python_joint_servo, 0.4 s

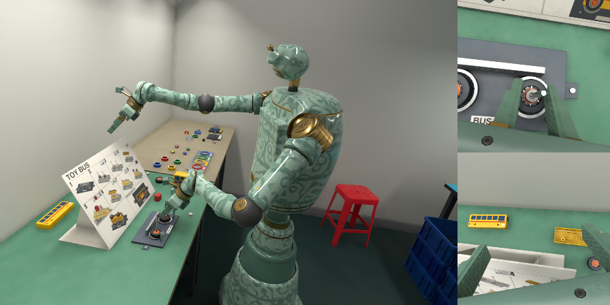R joints 83 13 -58 49 67 -80 -130, 750 -169 327, 64 3 -77, 4 -100 0, 110. L joints 45 25 -72 94 42 -74 -111, 507 63 52, 53 -20 -83, -36 -93 0, 27. Torso joints 395. Base. Camera 448 1027 720, -16 -91 -37, -98 13 12
right.servo_j([1.457, 0.232, -1.012, 0.848, 1.166, -1.398, -2.261])
right.gripper.move(0.110)
left.servo_j([0.792, 0.441, -1.254, 1.647, 0.728, -1.288, -1.930])
left.gripper.move(0.027)
torso.move(0.395)
base.move(0.000, 0.000, 0.000)

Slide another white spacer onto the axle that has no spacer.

right.servo_j([1.456, 0.232, -1.013, 0.850, 1.166, -1.398, -2.259])
left.servo_j([0.779, 0.556, -1.221, 1.877, 0.819, -1.402, -1.926])
left.gripper.move(0.031)
